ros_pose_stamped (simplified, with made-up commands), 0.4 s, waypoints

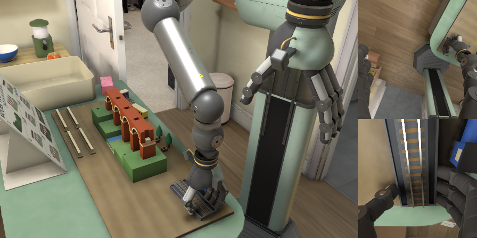R 483 52 30, 0 1 -100, -96 26 0, 50, tips 0 -35 144, 23 33 146, 0 33 146, -23 33 146. L 563 255 444, 0 0 -100, 0 -100 0, 126, tips 0 76 145, 23 -74 147, 0 -74 147, -23 -74 147. Base. Camera 1055 432 729, -66 -54 -53, -65 76 2
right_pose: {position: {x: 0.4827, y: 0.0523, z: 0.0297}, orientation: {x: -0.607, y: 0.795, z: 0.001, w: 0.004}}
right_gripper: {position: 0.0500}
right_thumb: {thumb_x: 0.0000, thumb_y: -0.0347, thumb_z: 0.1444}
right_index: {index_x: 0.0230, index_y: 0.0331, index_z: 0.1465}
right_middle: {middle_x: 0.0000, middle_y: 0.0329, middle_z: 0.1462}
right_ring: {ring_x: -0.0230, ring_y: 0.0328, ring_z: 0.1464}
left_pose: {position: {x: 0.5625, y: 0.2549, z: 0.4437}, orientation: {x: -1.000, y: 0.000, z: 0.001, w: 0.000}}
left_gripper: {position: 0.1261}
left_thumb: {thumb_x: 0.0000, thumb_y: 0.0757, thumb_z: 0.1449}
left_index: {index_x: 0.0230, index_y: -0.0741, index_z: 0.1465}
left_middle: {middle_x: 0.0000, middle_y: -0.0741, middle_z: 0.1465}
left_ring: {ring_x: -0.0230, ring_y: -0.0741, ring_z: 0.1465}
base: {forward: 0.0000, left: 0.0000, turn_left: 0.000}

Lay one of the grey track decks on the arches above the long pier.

right_pose: {position: {x: 0.4830, y: 0.0516, z: 0.0474}, orientation: {x: -0.607, y: 0.795, z: 0.004, w: 0.002}}
right_gripper: {position: 0.0353}
right_thumb: {thumb_x: 0.0000, thumb_y: -0.0136, thumb_z: 0.1389}
right_index: {index_x: 0.0230, index_y: 0.0211, index_z: 0.1445}
right_middle: {middle_x: 0.0000, middle_y: 0.0210, middle_z: 0.1442}
right_ring: {ring_x: -0.0230, ring_y: 0.0209, ring_z: 0.1444}
left_pose: {position: {x: 0.5626, y: 0.2553, z: 0.4436}, orientation: {x: -1.000, y: 0.000, z: 0.000, w: 0.001}}
base: {forward: -0.0001, left: 0.0001, turn_left: 0.000}
